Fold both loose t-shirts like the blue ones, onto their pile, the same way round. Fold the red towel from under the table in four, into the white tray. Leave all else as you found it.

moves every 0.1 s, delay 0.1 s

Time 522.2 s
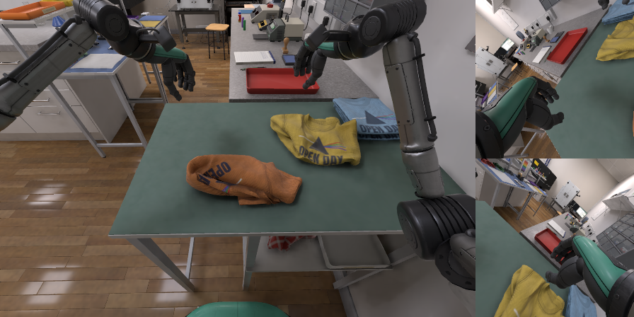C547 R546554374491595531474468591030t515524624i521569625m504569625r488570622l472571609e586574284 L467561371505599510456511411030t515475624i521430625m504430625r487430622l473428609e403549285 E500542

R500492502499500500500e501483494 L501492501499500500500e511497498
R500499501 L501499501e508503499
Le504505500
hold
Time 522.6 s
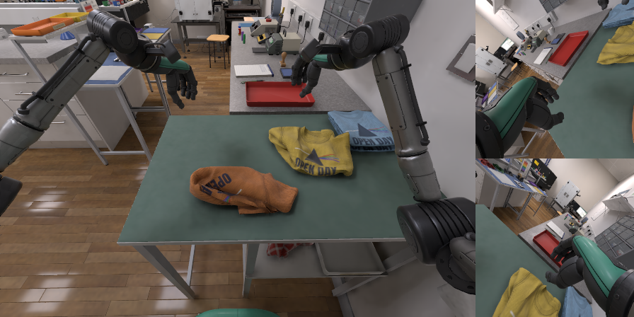C546 R546558378491595530474469591030t515524624i521569625m504569625r488570622l472571609e586574284 L467565374505599510456511411030t515475624i521430625m504430625r487430622l473428609e408556287 E500542

R500498500
hold
R506501499499503500500t500495500i500505500m500505500r500505500l500505500
R519506499498509500500
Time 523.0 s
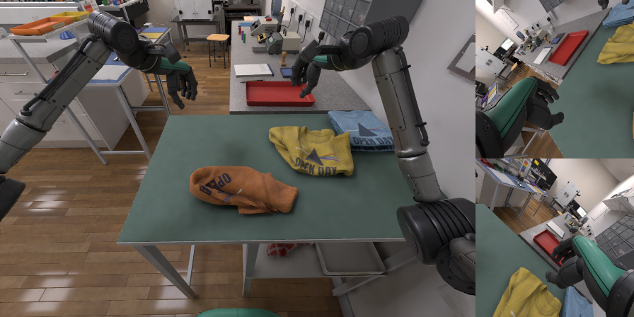C546 R546558377491595530474469591030t515524624i521569625m504569625r488570622l472571609e586575284 L467565374505599509456511411030t515475624i521430625m504430625r487430622l473428609e408557287 E500542

R529511500497514500500l500504500
R532513500497516500500
R532513500496516500500
R532512500496516500500
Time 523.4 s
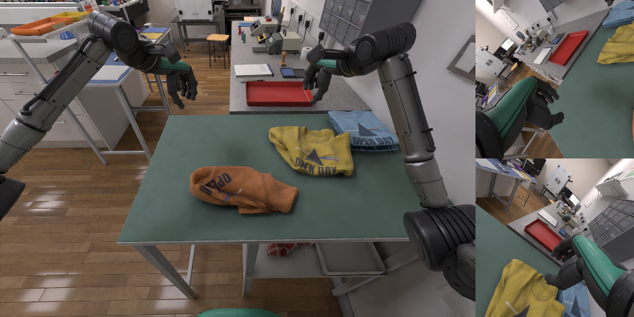C546 R557562377496596527491473596039t515519624i521574625m504574625r488575622l472576609e589576281 L467565374505599509456511411030t515475624i521430625m504430625r487430622l473428609e408556287 E500542

R532512500496516500500
R531512500496516499500
R532512500497516499500
R532513500497516499500
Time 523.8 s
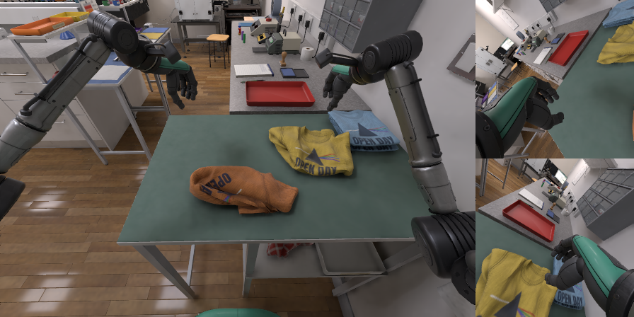C546 R571568377502598521515479597040t515519624i521574625m504574625r488575622l472576609e592576280 L467565374505599509456511411030t515475624i521430625m504430625r487430622l473428609e408556287 E500542

R529514500496516500500
R524517502497515501500
R520519502497515501500
R519520502497515501500
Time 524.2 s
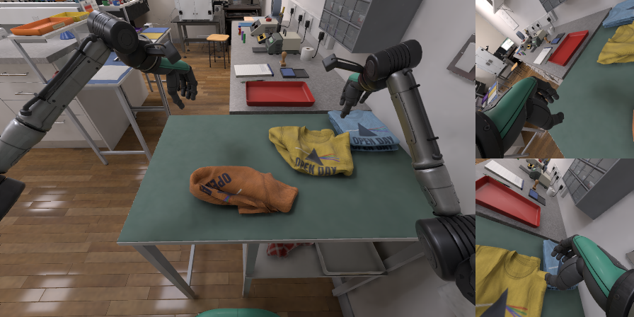C546 R584575378505599515538484591040t515519624i521574625m504574625r488575622l472576609e593577279 L467565374505599509456511411030t515475624i521430625m504430625r487430622l473428609e408556287 E500542

R519520502498515501500
R520520502498515501500
R517520502498513500500
R509519501
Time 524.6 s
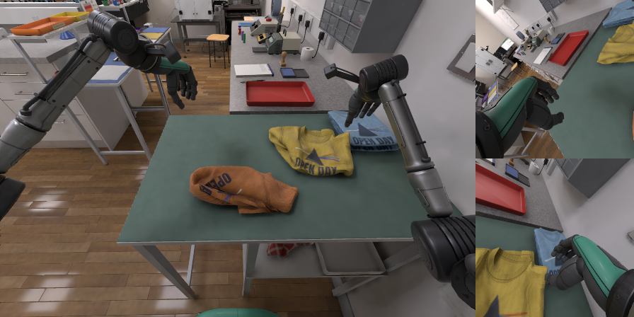C546 R592584378506599510558489581040t515519624i521574625m504574625r488575622l472576609e591578279 L467565374505599509456511411030t515475624i522430625m504430625r487430622l473428609e408556287 E500542

R502519500
R500519500500500500500
R500519500
R501519500
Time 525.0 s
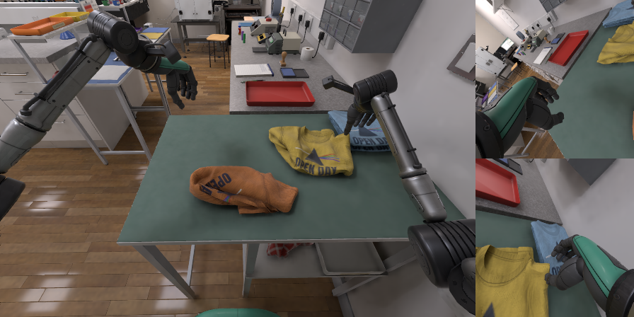C546 R595593379507599508562489577040t515519624i521574625m504574625r488575622l472576609e590580277 L467565374505599509456511411030t515475624i522430625m504430625r487430622l473428609e408556287 E500542

R501516500
hold
R500501500
hold
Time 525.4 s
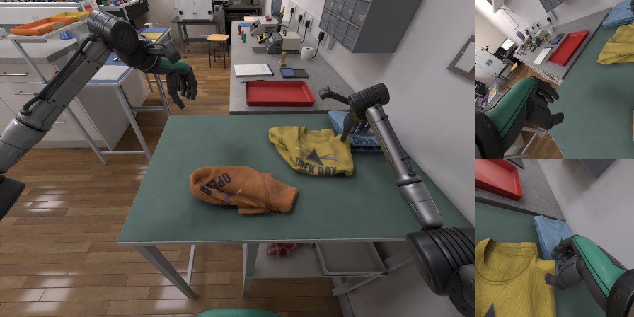C546 R595599379507599508562489577040t515519624i521574625m504574625r488575622l472576609e590582275 L467565374505599509456511411030t515475624i521430625m504430625r487430622l473428609e408556287 E500542

hold
Rt500502500i500499500r500496500l500496500
R499500499t500508499i500497499m500498499r500494500l500494500
Rt500503500i500498500m500498500r500498500l500499500
R499499499t500504500i500496500m500496500r500496500l500496500
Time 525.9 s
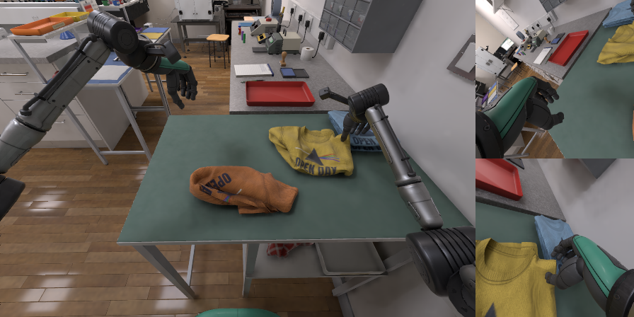C546 R595599379507599508562489577034t515524624i521572625m504573625r488570622l472572609e590582275 L467565374505599509456511411030t515475624i521430625m504430625r487430622l473428609e408556287 E500542

R499499498t500502501m500496501
Rt500503500i500496500m500495500r500495500l500495500
R499500499t500504500i500496500m500495500r500496500l501496500
R499500499t500505500i500496500m500495500r500495500l501495500
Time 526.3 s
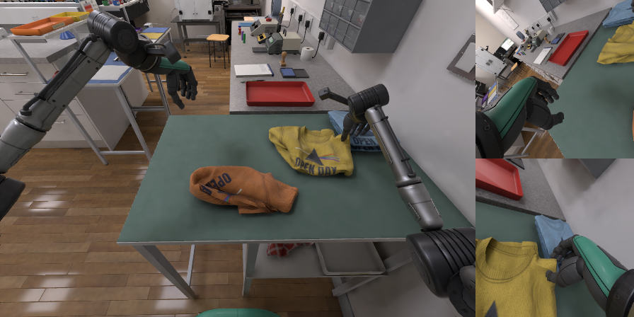C546 R595599378507599508562489577027t515526624i521568625m504568625r488566622l472568609e590582275 L467565374505599509456511411030t515475624i522430625m504430625r487430622l473428609e408556287 E500542

R499500499i500496500m500495500
R499500499t500504500i500496500m500495500r500495500l500496500
R499501499t500504500i500496500m500495500
R499501499t500504500i500496500m500495500r500495500l500496500
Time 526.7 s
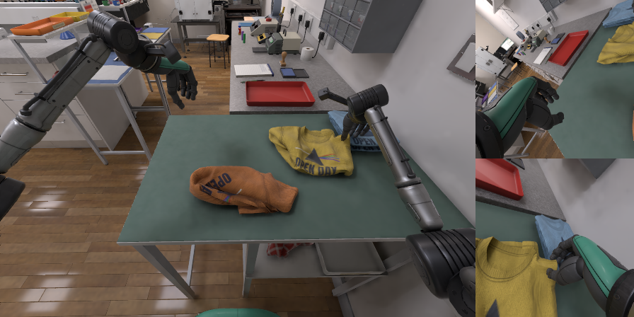C546 R594599378507599508562489577016t515531624i521563625m504562625r488561622l473563609e590582275 L467565374505599509456511411030t515475624i522430625m504430625r487430622l473428609e408556287 E500542

R499501498t500504500i500496500m500495500
Rt500505500i500495500m500495500r500495500l500495500
R499500499t500505500i500495500m500495500r500494500l500494500
R499500499t500505500i500495500m500495500r500494500l500494500
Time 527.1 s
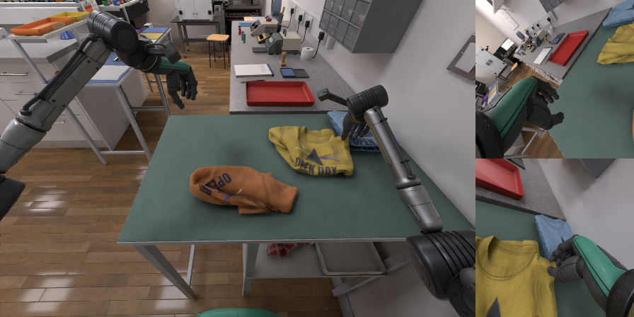C546 R594599377507599508562489577005t515537625i521558625m504556625r488556622l473558610e590583274 L467565374505599509456511411030t515475624i521430625m504430625r487430622l473428609e408556287 E500542

Rt500505500i500495500m500495500r500494500l500494500
Rt499505500i500495500m500495500r500495500l500494500
Rt499506500i500494500m500494500
Rt500508499i500493498m500494499
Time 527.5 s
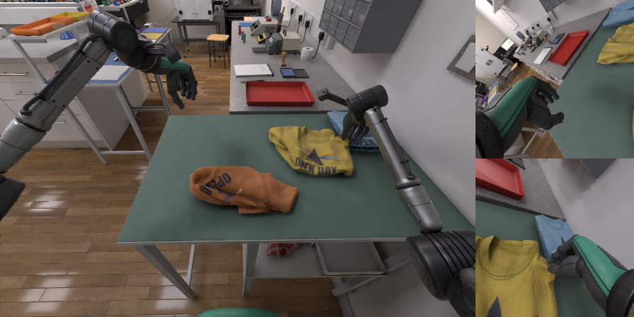C546 R594599377507599508562489577000t515539626i521554626m504552626r488548622l472551610e590583274 L467565374505599509456511411030t515475624i521430625m504430625r487430622l473428609e408556287 E500542

Rt500510497i499494498m500496498
Rt502524491i498488495m501493496
Rt502532488i498484494m501490496
Rt502524492i499488495m501493497
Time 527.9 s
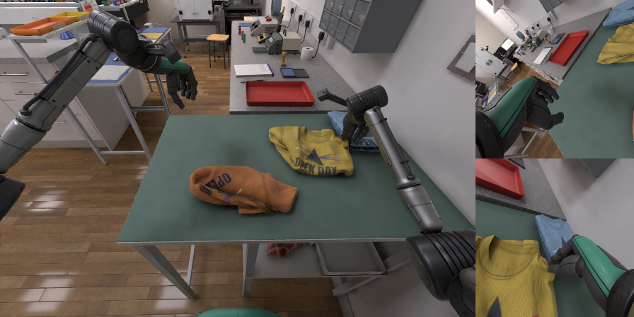C546 R594599377507599508562489577000t515538626i520551626m504550626r488547622l472549610e590583274 L467565374505599509456511411030t515475624i521430625m504430625r487430622l473428609e408556287 E500542

Ri500488496
hold
hold
R500500500
R499497499
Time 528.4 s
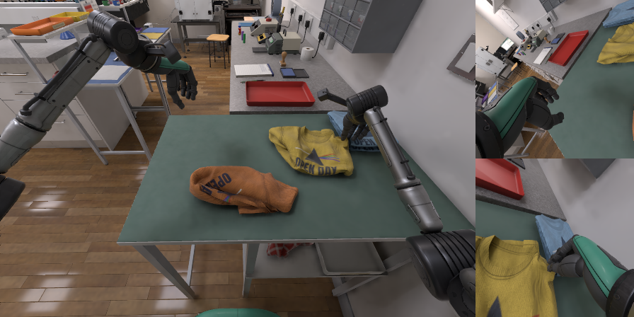C546 R594599377507599508562489577000t516539626i522552626m505550627r488547622l472549610e590583274 L467565374505599509456511411030t515475624i521430625m504430625r487430622l473428609e408556287 E500542

R498491498
R497486497
R497484497m500492496
R497484497
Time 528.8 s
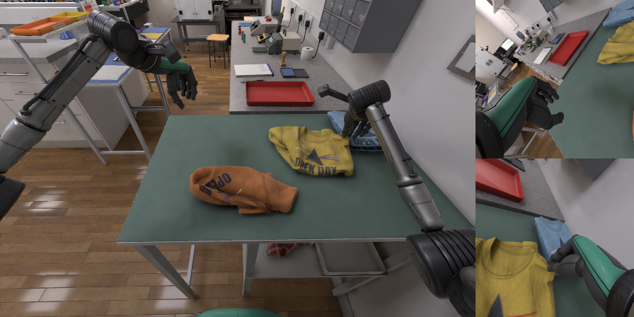C546 R592595376507599508562489577000t516539626i522552626m505550627r488547622l472549610e590582275 L467565374505599509456511411030t515475624i522430625m504430625r487430622l473428609e408556287 E500542

R497485497t501524492i498487495
R498489497t501525491
R499494499i498486494m501492496
Rt501525491
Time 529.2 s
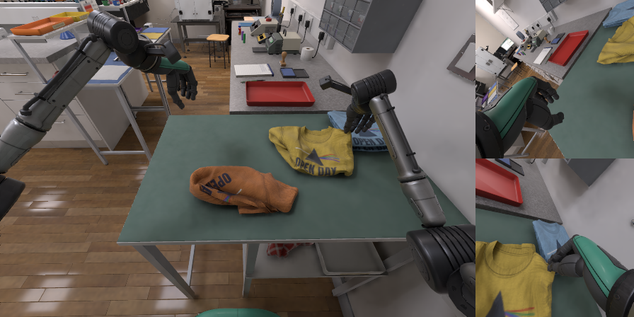C546 R591590375507599508562489577000t516540626i522552626m504550627r488547622l472549610e590581276 L467565374505599509456511411030t515475624i522430625m504430625r487430622l473428609e408556287 E500542

Rt501526490i497485494
Rt501526490m501491496
Rt501527490
Ri499484493m501491495
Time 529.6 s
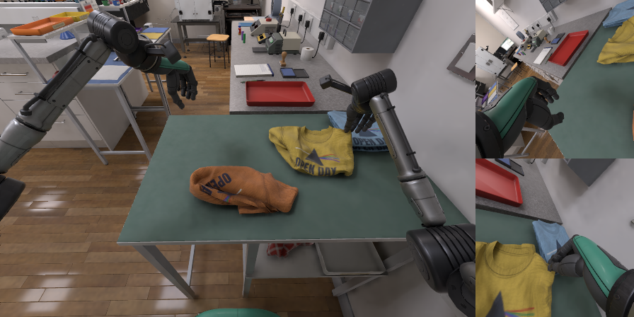C546 R591590375507599508562489577000t516540626i520553626m504550627r488547622l472549610e590581276 L467565374505599509456511411030t515475624i522430625m504430625r487430622l473428609e408556287 E500542

Rt502528489
Rt502529489i499483493
Rt501529488m500490495
Ri499482493
Rt502530488
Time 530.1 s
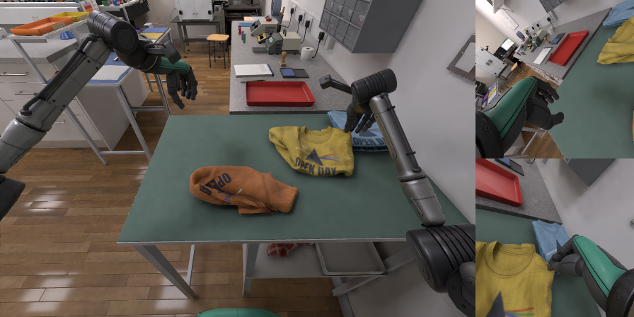C546 R591590375507599508562489577000t516541626i519553626m504550627r488547622l472549610e590581276 L467565374505599509456511411030t515475624i521430625m504430625r487430622l473428609e408556287 E500542

Ri500482493m501490495
Rt502531487
Rt501532486i496482492
hold
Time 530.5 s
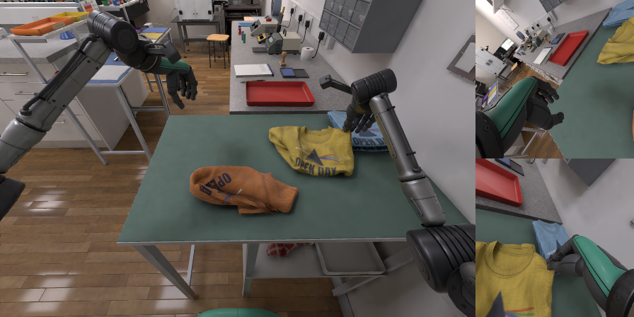C546 R591590375507599508562489577000t517542626i527550626m504549626r488547622l472549610e590581276 L467565374505599509456511411030t515475624i522430625m504430625r487430622l473428609e408556287 E500542

Rt501532486m501490495
Ri494483492
Rt503532486i495482492
Rt503533485
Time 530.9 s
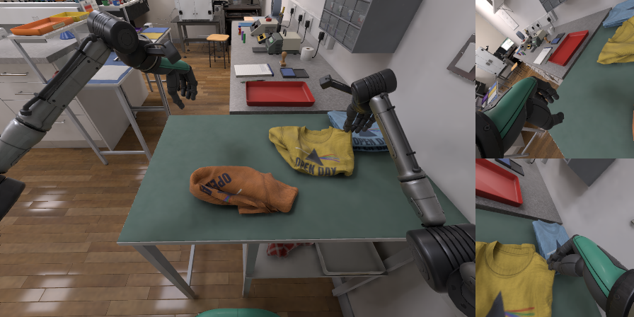C546 R591590375507599508562489577000t515543626i524551626m502549626r488547622l472549610e590581276 L467565374505599509456511411030t515475624i522430625m504430625r487430622l473428609e408556287 E500542

Ri496480491
Rt505534484m503489494
hold
Rt505535483i497479490
hold
R499492495501500499500t505536483e506499498
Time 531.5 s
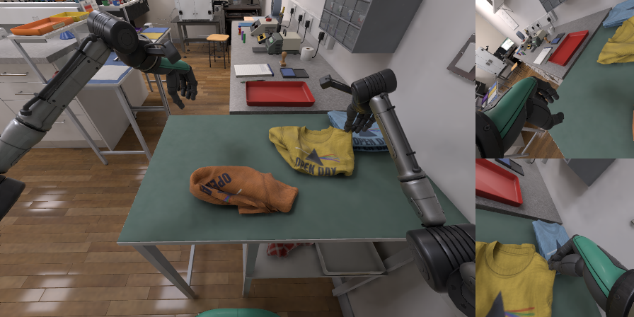C546 R591590375507599508562489577000t514543625i522552626m501549627r488547622l472549610e590581276 L467565374505599509456511411030t515475624i521430625m504430625r487430622l473428609e408556287 E500542

R498479488504499497500
R497471483506499496500
R497468481506499495500
R497469482506499495500
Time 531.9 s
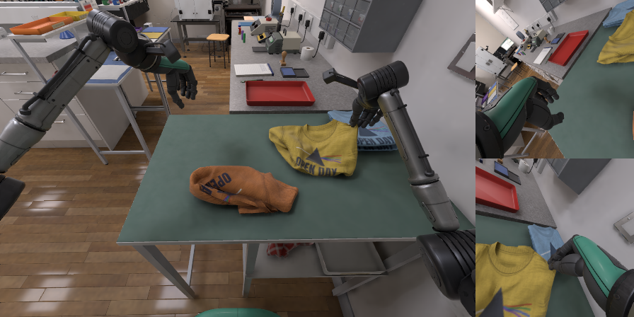C546 R591578369512598516561480577000t514544625i522552626m501550627r488547622l472549610e594581273 L467565373505599509456511411030t515475624i522430625m504430625r487430622l473428609e408556287 E500542

R497469483506499495500
R496469482506498495500
R497469482506499495500
R502469480506500495500
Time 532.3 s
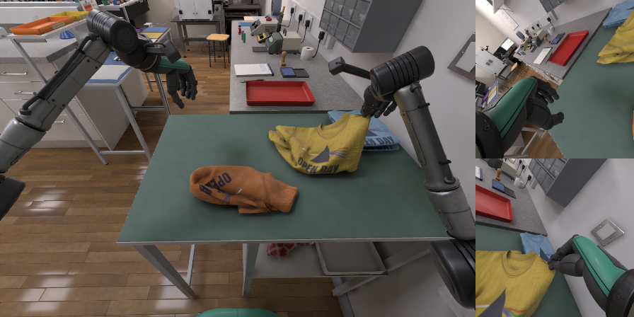C546 R590566362519595525557469576000t514544625i522552626m501550627r488547622l472549610e597581271 L467565373505599509456511411030t515475624i522430625m504430625r487430622l473428609e408556287 E500542

R509469478506501495500
R515469476506502495500
R517469475506502495500e517492489
R517469476506502495500
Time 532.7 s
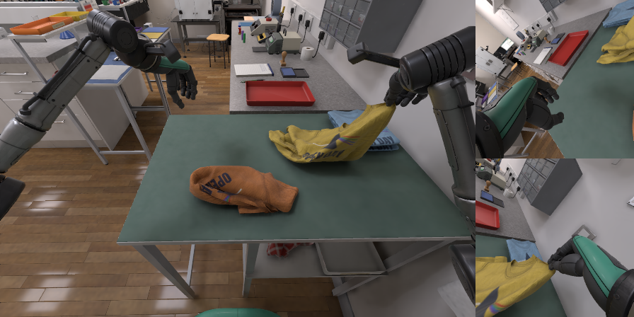C546 R595551351527590534556456570000t514544625i522552626m501550627r488547622l472549610e604578267 L467565373505599509456511411030t515475624i521430625m504430625r487430622l473428609e408556287 E500542

R517469476506502495500
R516469475507502495500
R516469475507503494500
R520476474505504495500
